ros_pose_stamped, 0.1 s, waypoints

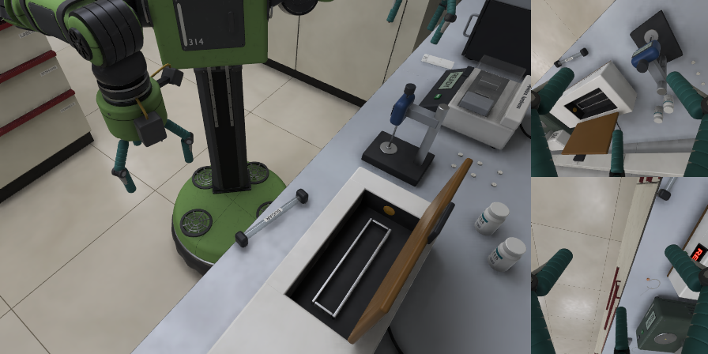R 554 -108 268, 0 0 -100, 0 100 0, 102. L 326 407 335, 15 -27 -95, -55 78 -31, 102. Camera 974 23 720, -63 8 -77, 13 99 0
right_pose: {position: {x: 0.5535, y: -0.1078, z: 0.2682}, orientation: {x: 0.000, y: 1.000, z: 0.000, w: 0.000}}
right_gripper: {position: 0.1019}
left_pose: {position: {x: 0.3258, y: 0.4071, z: 0.3354}, orientation: {x: -0.297, y: 0.942, z: -0.153, w: 0.030}}
left_gripper: {position: 0.1020}

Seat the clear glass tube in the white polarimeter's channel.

right_pose: {position: {x: 0.5538, y: -0.1081, z: 0.2681}, orientation: {x: 0.000, y: 1.000, z: 0.000, w: 0.000}}
left_pose: {position: {x: 0.3230, y: 0.4027, z: 0.3206}, orientation: {x: -0.328, y: 0.926, z: -0.184, w: 0.015}}
